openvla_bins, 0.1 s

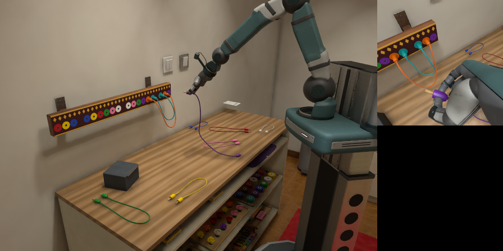R -2 -145 1318, -61 79 -6, -4 5 100, 3, tips 18 33 106, 18 58 108, 6 45 63. Base. Camera 1506, 0 -93 -37

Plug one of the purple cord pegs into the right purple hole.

123 112 116 123 130 128 0 128 128 128 128 128 128 128 128 128 128 128 128
